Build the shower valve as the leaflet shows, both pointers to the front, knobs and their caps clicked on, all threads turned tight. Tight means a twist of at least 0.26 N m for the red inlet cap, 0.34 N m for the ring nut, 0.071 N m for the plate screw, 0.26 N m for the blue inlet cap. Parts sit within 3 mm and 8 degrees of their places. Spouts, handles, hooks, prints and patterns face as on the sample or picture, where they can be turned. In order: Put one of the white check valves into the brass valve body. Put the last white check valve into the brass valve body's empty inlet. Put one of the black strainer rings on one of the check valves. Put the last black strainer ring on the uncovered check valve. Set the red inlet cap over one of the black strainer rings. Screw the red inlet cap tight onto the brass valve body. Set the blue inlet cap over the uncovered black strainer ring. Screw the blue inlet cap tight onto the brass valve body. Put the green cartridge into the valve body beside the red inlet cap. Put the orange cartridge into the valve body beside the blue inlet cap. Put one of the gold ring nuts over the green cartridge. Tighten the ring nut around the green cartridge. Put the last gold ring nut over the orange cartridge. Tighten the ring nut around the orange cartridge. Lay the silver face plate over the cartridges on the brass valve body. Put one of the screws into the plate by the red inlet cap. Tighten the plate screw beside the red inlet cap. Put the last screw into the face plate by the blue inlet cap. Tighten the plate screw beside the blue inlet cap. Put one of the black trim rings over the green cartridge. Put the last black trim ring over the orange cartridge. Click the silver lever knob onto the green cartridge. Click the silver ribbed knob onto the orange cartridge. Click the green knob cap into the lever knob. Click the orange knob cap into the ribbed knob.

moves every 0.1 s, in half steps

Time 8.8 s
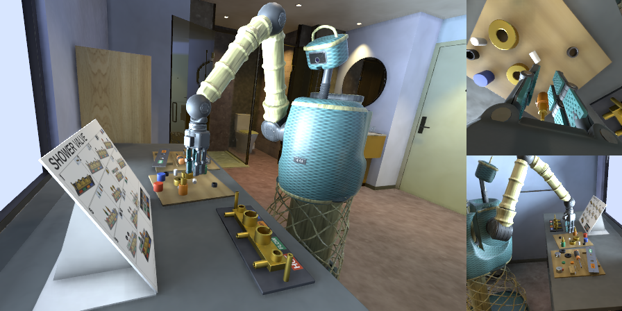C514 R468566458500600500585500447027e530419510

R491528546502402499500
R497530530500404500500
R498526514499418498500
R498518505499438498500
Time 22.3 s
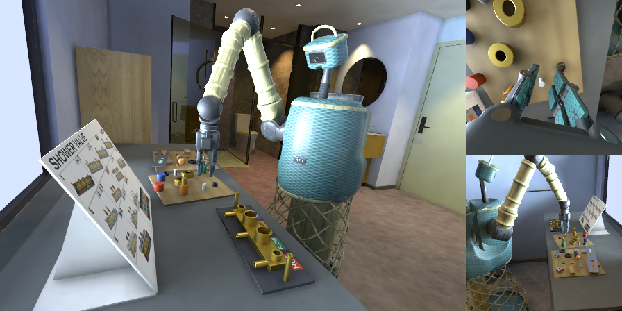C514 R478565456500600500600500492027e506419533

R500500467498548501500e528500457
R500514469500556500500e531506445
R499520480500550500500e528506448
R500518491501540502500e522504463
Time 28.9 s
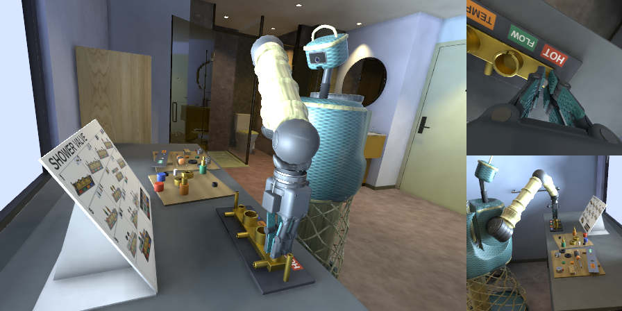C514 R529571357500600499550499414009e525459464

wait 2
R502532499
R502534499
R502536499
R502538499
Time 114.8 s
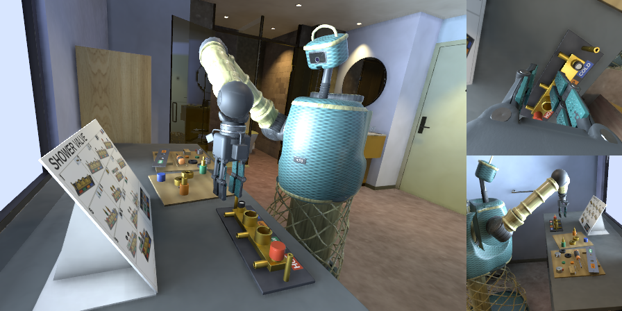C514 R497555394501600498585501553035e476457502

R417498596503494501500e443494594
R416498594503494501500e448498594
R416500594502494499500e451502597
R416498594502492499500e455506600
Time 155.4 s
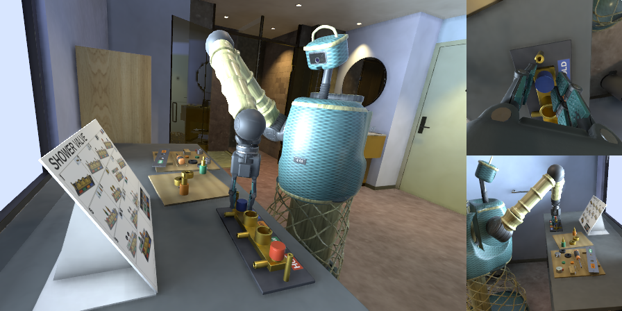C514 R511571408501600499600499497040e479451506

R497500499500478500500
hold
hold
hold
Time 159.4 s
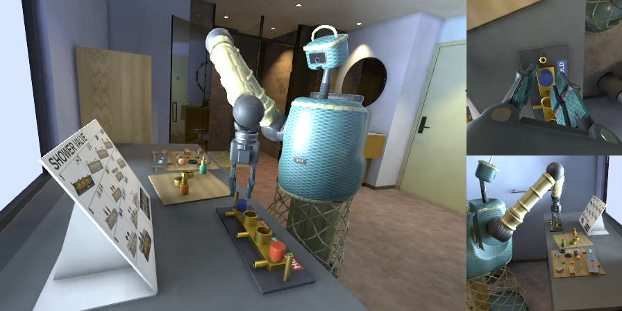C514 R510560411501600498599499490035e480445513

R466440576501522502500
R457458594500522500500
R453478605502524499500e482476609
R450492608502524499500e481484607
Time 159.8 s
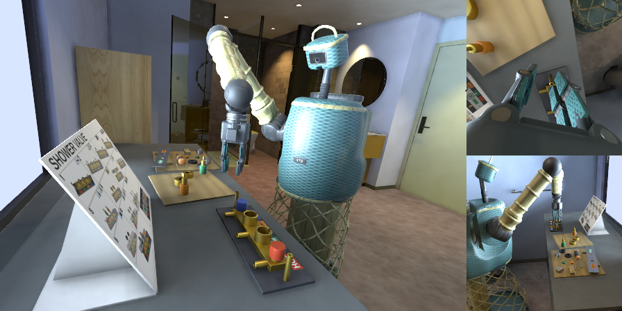C514 R501551431501600498596499473035e477437535

R450496608502524499500e483488608
R450498608503524501500e488492608
R450498608503524501500e491496611
R450498608501524502500e495500614
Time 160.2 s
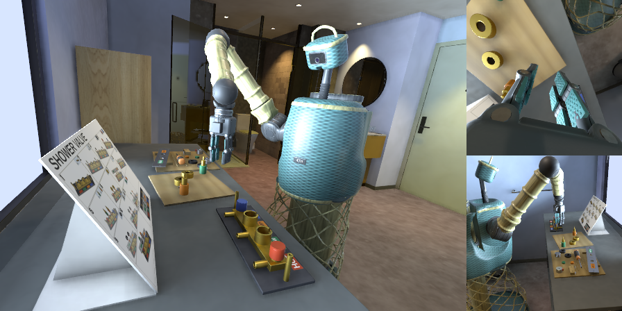C514 R490551455501600498590498456035e474436560

R451498610501524502500e498504614
R453500609502522499500e500510615
R451500606502522499496e504514614
R453504600503524501500e507518606
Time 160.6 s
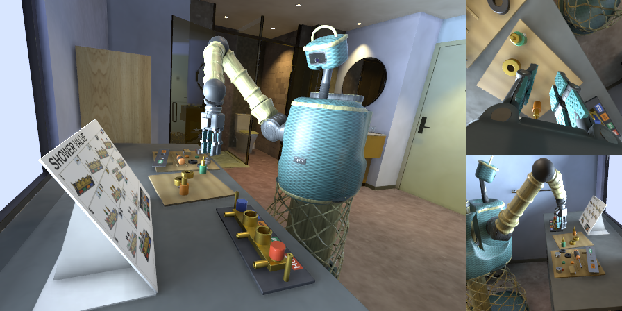C514 R480551476501600497582497443035e474438587

R459508593503524501500e510518593
R468514576503524501500e510516571
R473520555503524501500e502518550
R484522532503520501500e498512523
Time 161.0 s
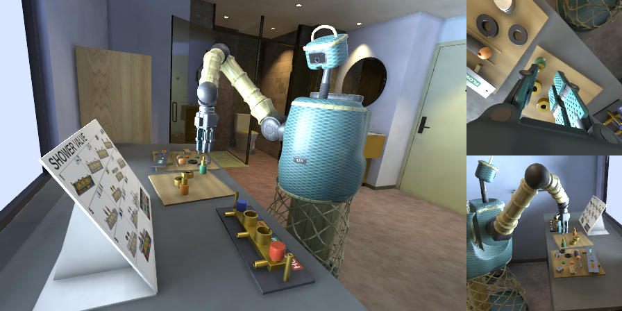C514 R472554496501600498569497427031e474443605

R493520517503514501500e501502502
R498512505503508501500e502496495
Re500498496
R500500500
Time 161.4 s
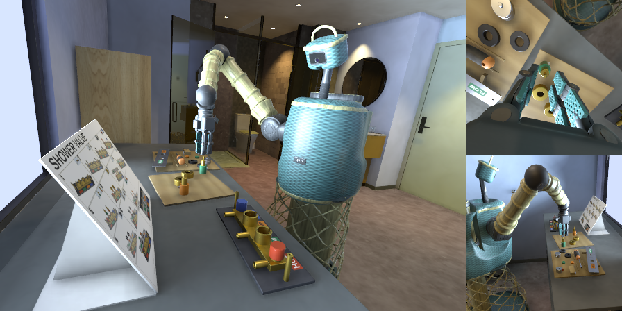C514 R471557498501600499563498423031e474444605

hold
hold
R502506499
R504516498
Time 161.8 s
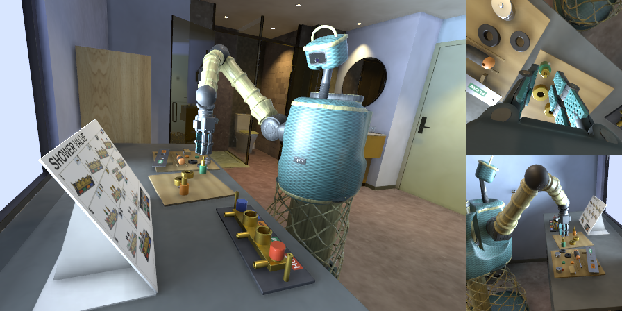C514 R471557498501600499563498423031e474444605

R502526499499498503500
R502532499
R503536501500500500500e485508483
R500538500e481510485
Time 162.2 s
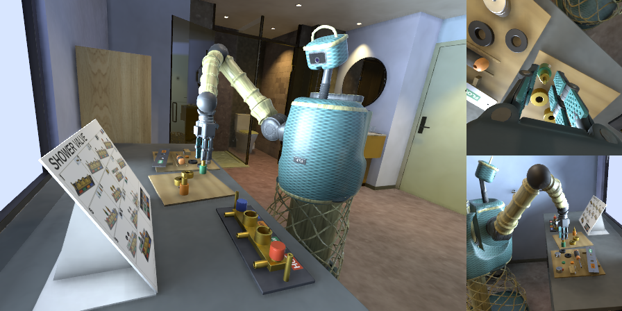C514 R471564498500600499564499423031e472444601

R500532500e486508485
R500524500
R502514499
R502506499
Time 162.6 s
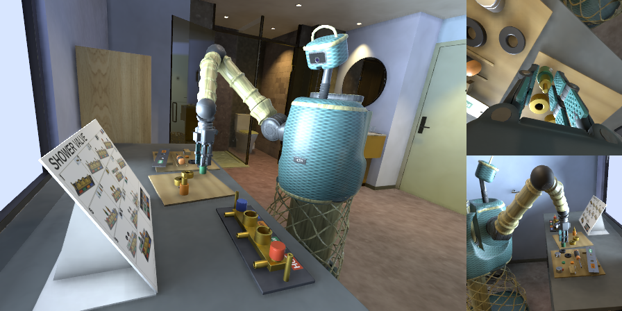C514 R471570498500600499564499423031e470445598

hold
hold
R500500500500500500477
hold
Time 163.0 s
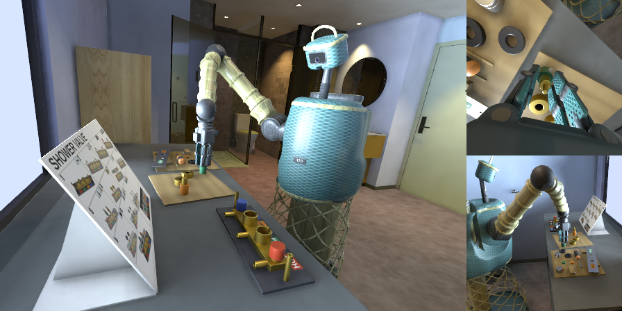C514 R471570498500600499564499423019e470445598

hold
hold
hold
hold
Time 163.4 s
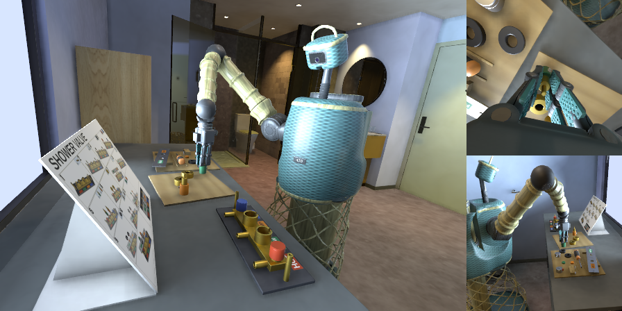C514 R471570498500600499564499423016e470445598

R505484491
R510472480
R520466459e508482470
R527466436500498500500e504480445
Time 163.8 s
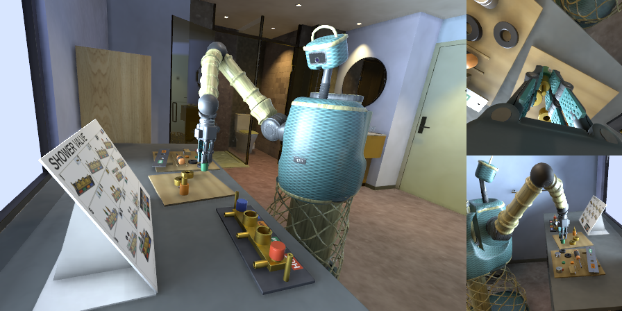C514 R474564491500600499564499423016e471443595

R534470415e506474417
R542472398500498500500e508472398
R546474389e510474388
R549478385497496499500e514480387
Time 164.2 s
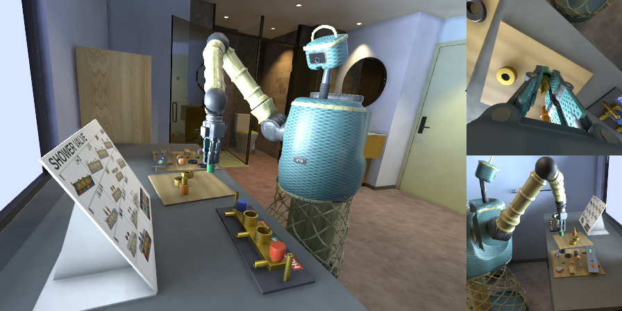C514 R483558469500600500565500424016e474436573

R549480385e516486390
R549478385497498499500e519490393
R548478383497496499500e522494394
R548480383e524500397
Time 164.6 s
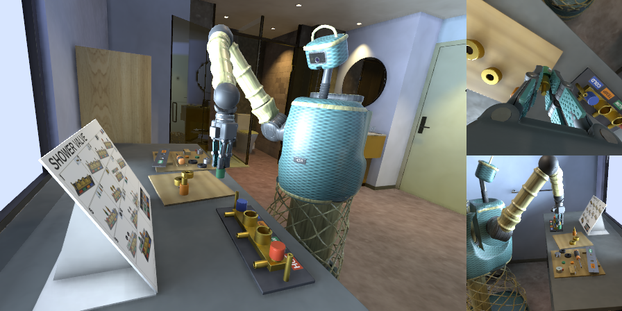C514 R494554443500600499567499426016e479433548

R547480386500498500500e527504400
R547478386500498500500e530506401
R549478385497498499500e532508405
R548478383497496499500e534512406
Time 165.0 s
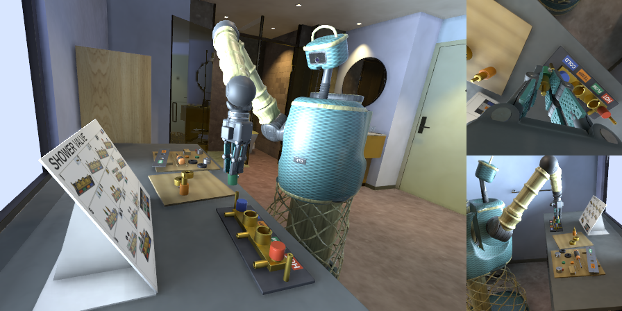C514 R505549418500600499569499427016e485435525

R547478386e535518407
R546478384498498501500e538522408
R548482383498498501500e541526407
R549488385498496501500e542530408
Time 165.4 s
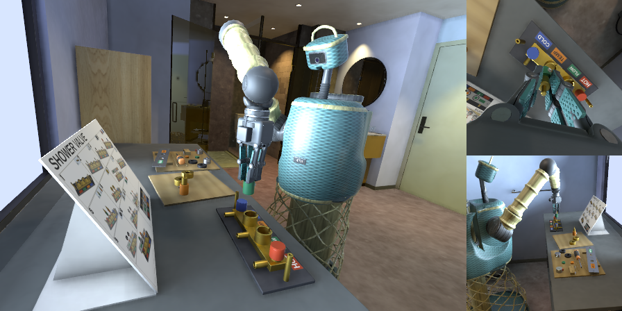C514 R514545396500600500570500428016e494439504

R544502394e540536412
R537518407498498501500
R528538433497498499500
R517548461497496499500
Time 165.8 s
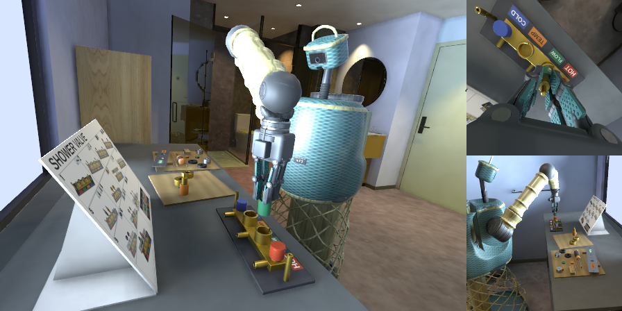C514 R522549376500600500571500430016e502448486

R505540482
R499526494
R500512500
hold
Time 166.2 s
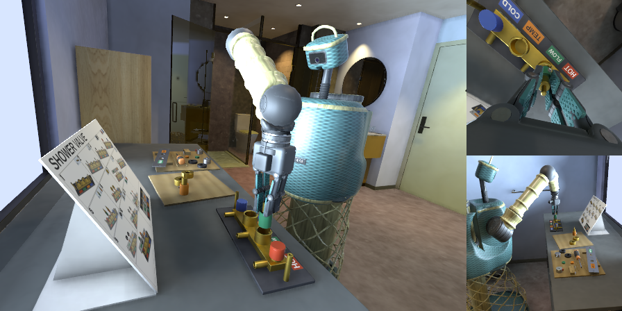C514 R523555374501600499572499431016e503451483

R498500501
hold
hold
hold
R502504499500512500500
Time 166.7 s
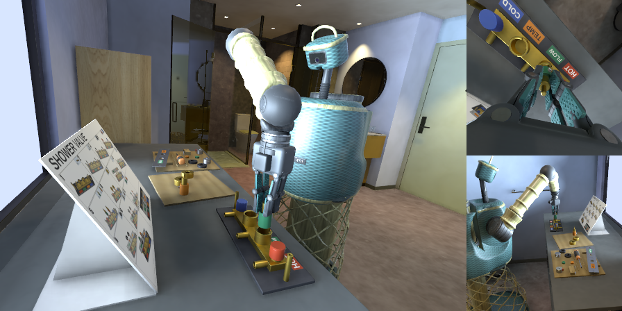C514 R523555374500600499572499431016e503451483

R502510499500524500500e508500494
R502516499500518500500
R501522502500506500500
R501526502
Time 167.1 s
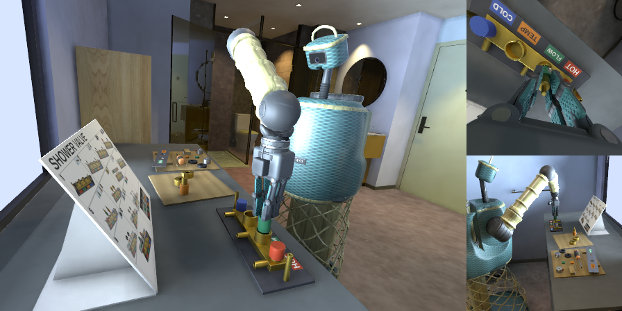C514 R523559374501600499564499423016e504452481

R502528499
R501528502
R501528502
R501522502
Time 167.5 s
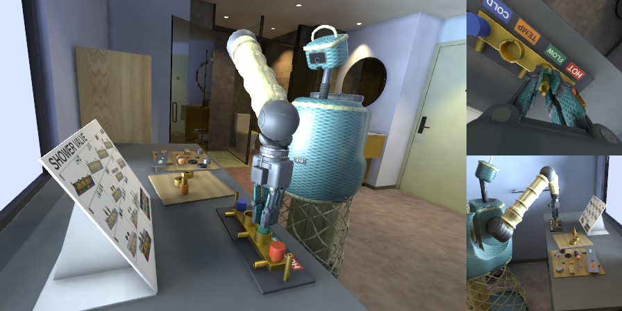C514 R523564373500600498564499423016e504453480

R501516502
hold
hold
R500510500
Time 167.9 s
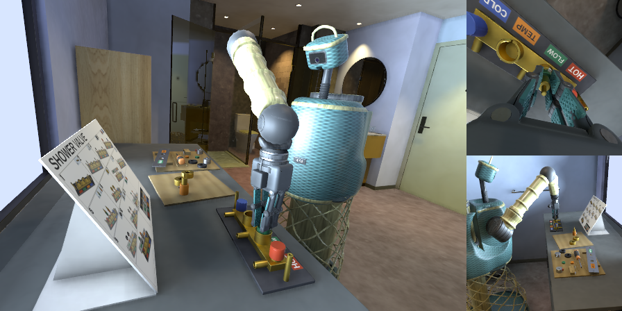C514 R523565374500600498564498423016e504454479

R500514500
R500520500
R500526500
R500530500e492516493
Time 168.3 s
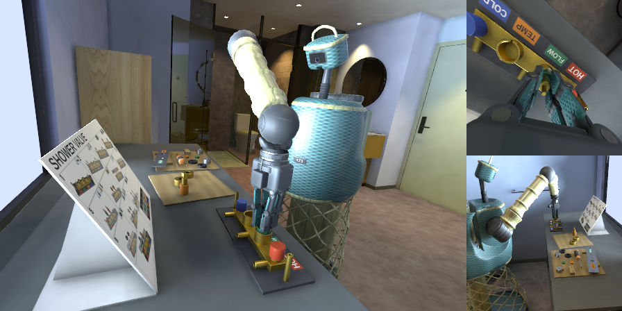C514 R523565374500600498564499423016e504454479

R500532500e489516492
Re492514493
hold
hold
hold
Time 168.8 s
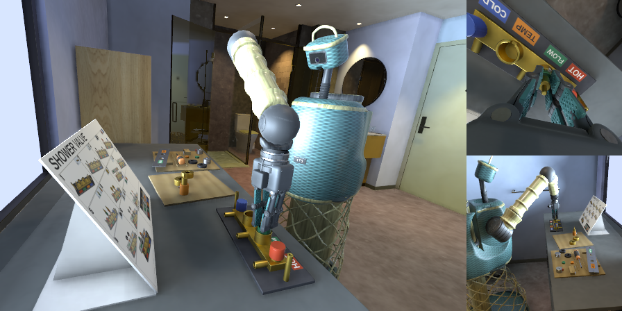C514 R524565374500600498564499423016e504454479

R497520499
R497510499
R497504499
R498500501500500500510
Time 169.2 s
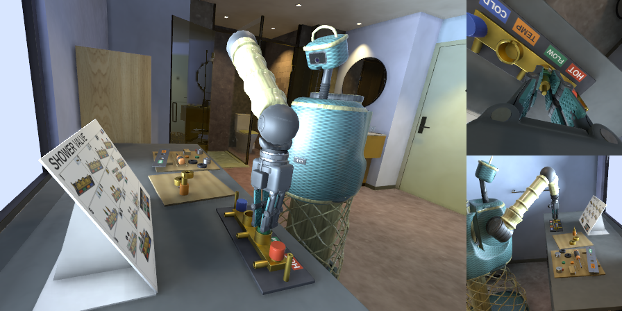C514 R524565374500600499564499423016e504454479

R500500500500500500509
hold
hold
hold
hold
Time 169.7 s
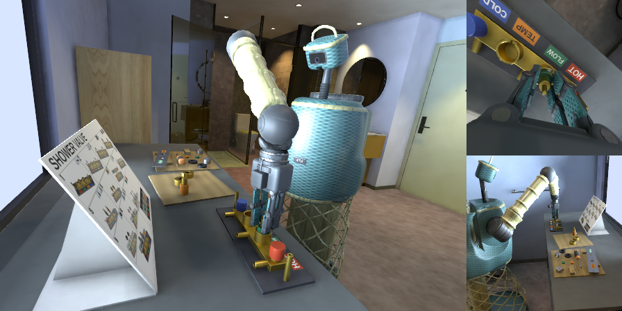C514 R524565374500600499564499423025e504454479

R498484501
R498464501
R495444504500492500500e491484522
R490432512500480500500e480482532
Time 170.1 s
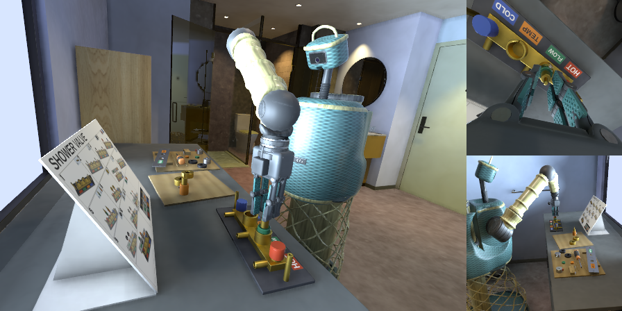C514 R523556374500600499567499426025e503451482

R475422526500470500500e470476548
R458418542500464500500e457472563
R441436562500462500500e444478576
R426462576502462499500e432488584
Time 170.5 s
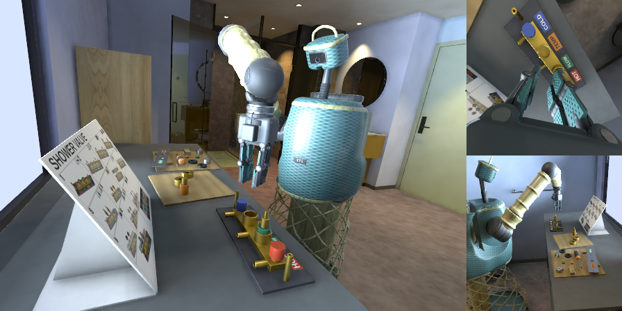C514 R512541386500600498585499447025e494446496

R420488583502462499500e426500585
R420504583500462500500e425506583
R420510583500462500500e429512583
R421510585502462499500e433516586
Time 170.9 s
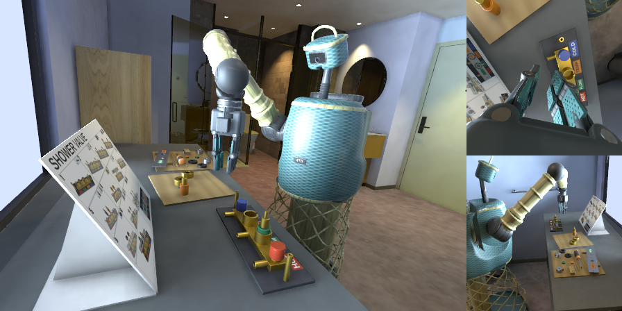C514 R494542404501600498597499474025e477446515

R419510586503462501500e434522588
R418510584501462502500e438524588
R418512584500462500500e442528590
R420514583502462499506e447532588
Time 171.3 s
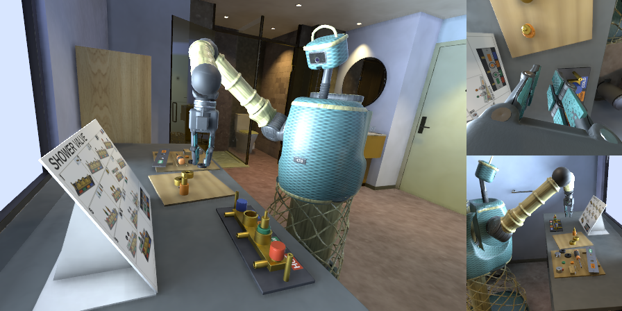C514 R476544423501600498600499503025e463452535

R426520576503462501500e452536581
R437528566501462502500e458538569
R453536549500462500500e465538552
R468540535500464500500e471536532
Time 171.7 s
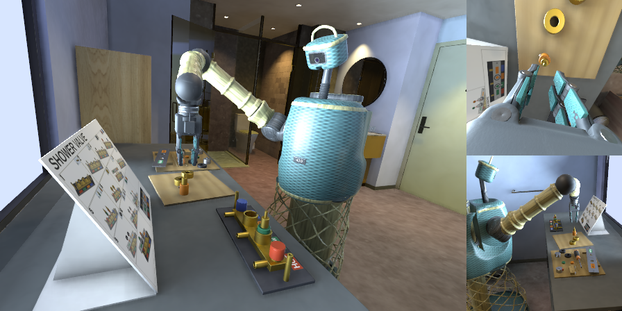C514 R464550436501600498596499529031e453460551

R484534517501470502500e480528514
R494526505501476502500
R501512502500486500500
hold
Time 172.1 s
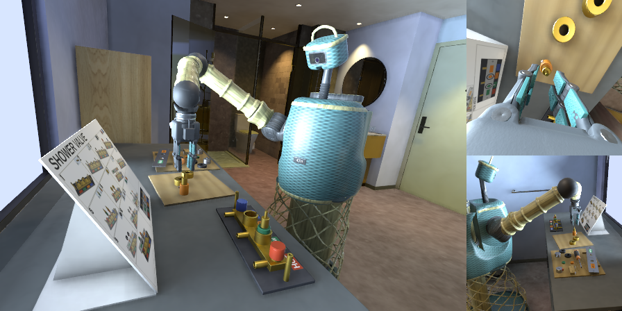C514 R461556438501600498589500546031e450465553

hold
hold
hold
hold
R499502503
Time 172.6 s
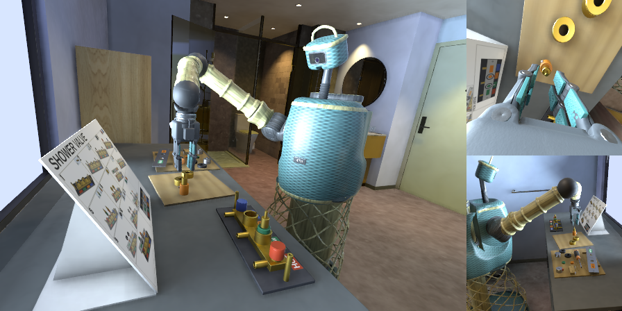C514 R461556438501600498589500545031e450465553

R499504507501500502500
R499510507
R500516504
R501526502
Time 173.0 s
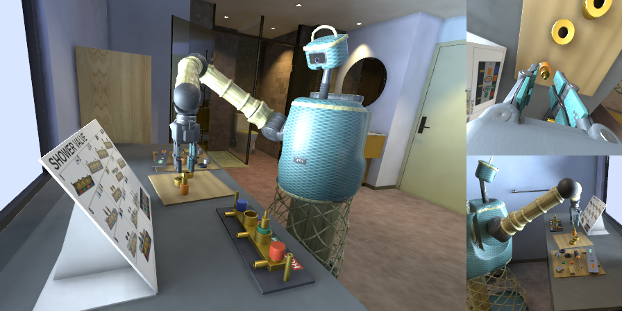C514 R461558440500600499589500546031e450465554

R500532500
R500536500
R502538499e491516491
R502532499
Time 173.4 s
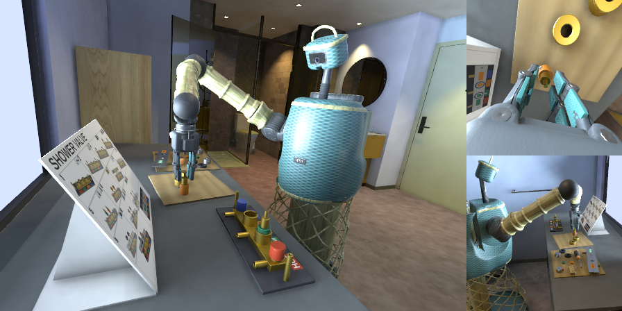C514 R461566439500600499589500545031e449468552

R501524502
R500514500
R502506499
hold
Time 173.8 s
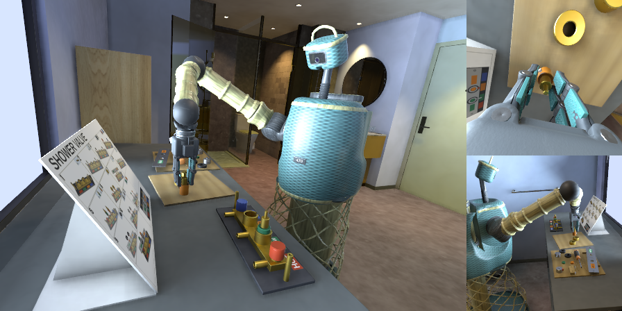C514 R461570439500600499589500545031e448469551

hold
R500498500500500500477
hold
hold
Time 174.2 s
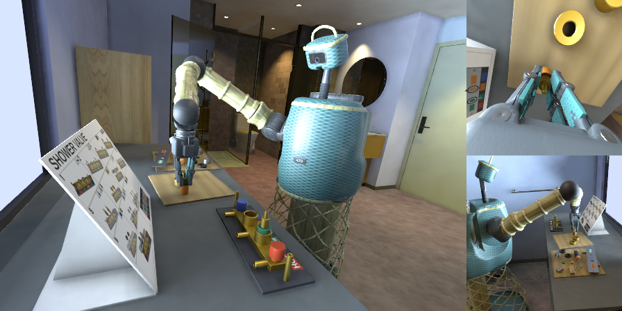C514 R461570440500600499589500545016e448469551

hold
hold
hold
R503486496
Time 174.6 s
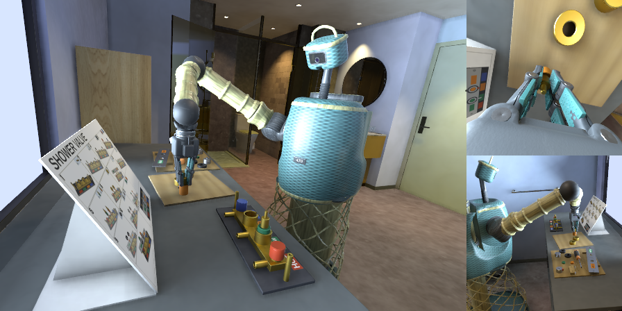C514 R461570440500600499589500545016e448469551

R509470491500504500500
R524458482500524500500e515476486
R541456469500548500500e527462469
R557460452502572499500e545446445
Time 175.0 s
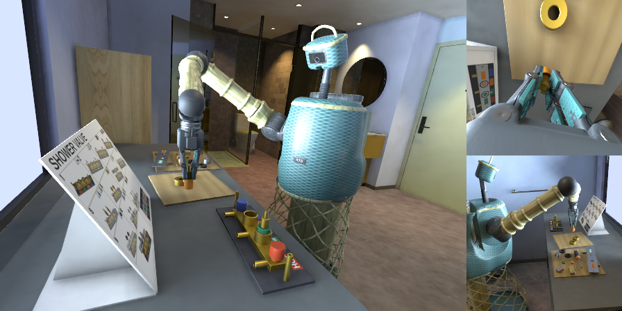C514 R467561434501600499598500521016e452464548

R571464439502588499500e560438427
R580472432501594502500e571436417
R582478431501596502500e576440414
R584482430500598500500e585442414
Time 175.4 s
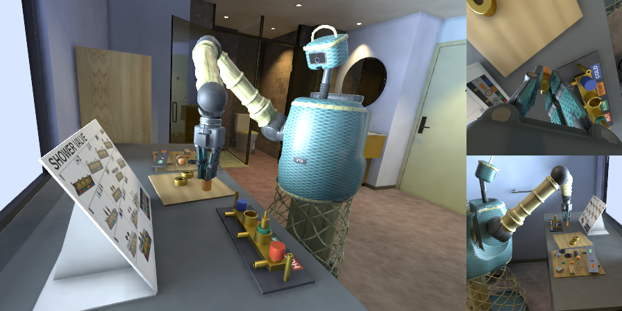C514 R485555419500600500587500451016e467450530

R583484429498596501500e592446415
R584484430498596501500e598452417
R582484431500596500500e604456421
R576490437500596500500e607464426
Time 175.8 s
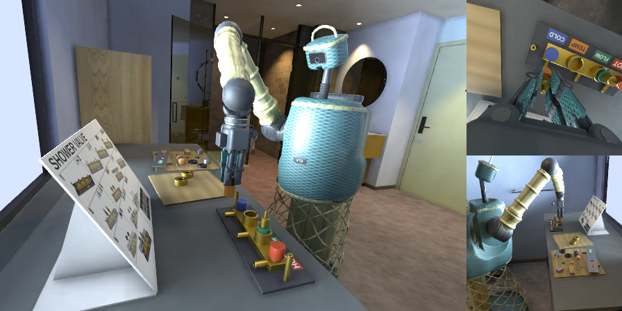C514 R503552404500600500532500405016e489439511

R571496439498596501500e607470433
R559504452498596501500e602476440
R544510463498594501500e594482450
R525516479498580501500e573488462
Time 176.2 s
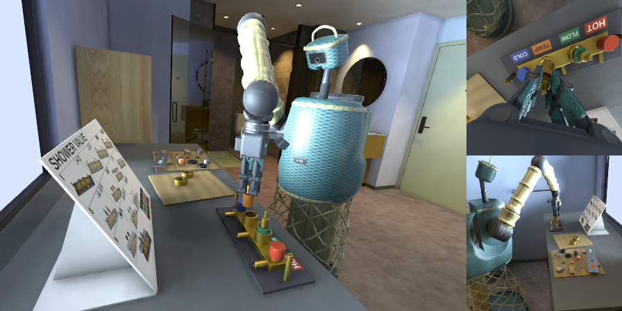C514 R515553394500600499469499405016e512434497

R511516490500560500500
R503510496499532498500
hold
R501500502500502500500
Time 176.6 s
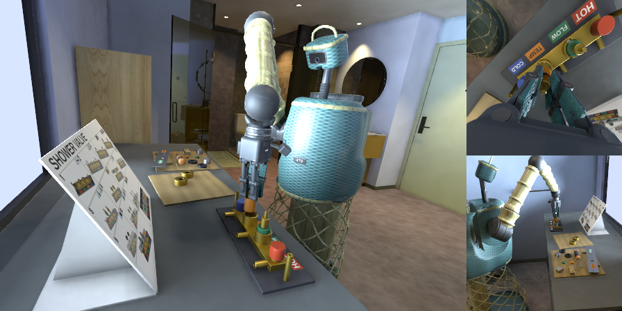C514 R516555393501600499443500418016e518433494

hold
hold
R502502499500496500500
R505504496
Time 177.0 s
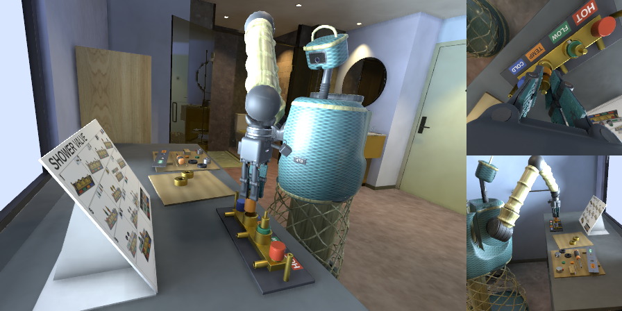C514 R517556393500600499444500417016e519433494

R505506496500496500500
R505510497500496500500
R503516501
R501520502
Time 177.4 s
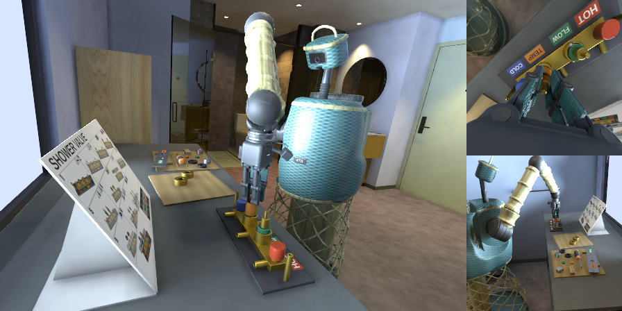C514 R517559392500600499446500416016e519434492

R500522500
R500526500
R499528498
R499526498
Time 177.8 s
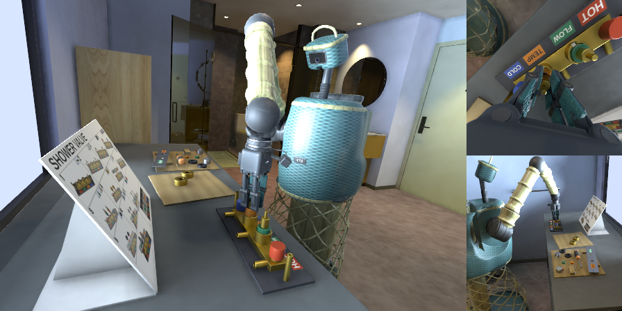C514 R517563392501600499446500416016e519436490

R500520500e495508494
R500514500498500501500e494506496
hold
hold
hold
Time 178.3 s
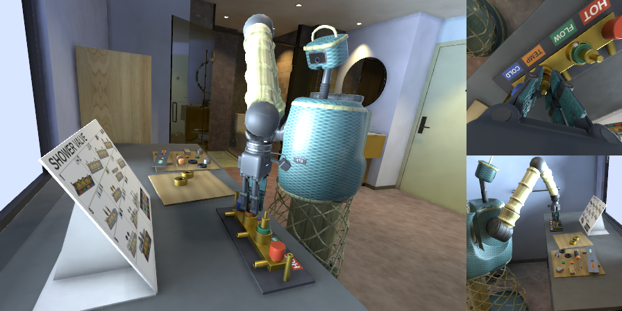C514 R517565392500600499446499416016e518437490

R499510498
R499516498
R500522500
R500528500
R500532500
R500534500
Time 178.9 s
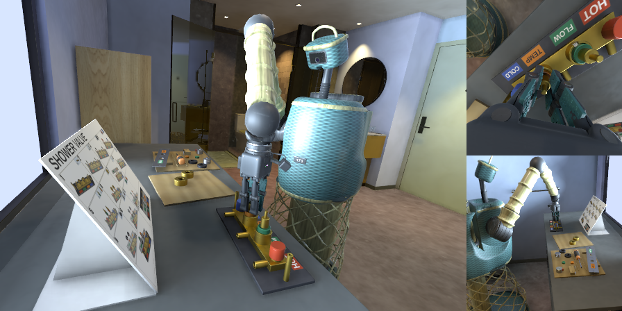C514 R517565392500600499446499416016e518437489

R500536500
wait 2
R500522500
R500512500
R500504500
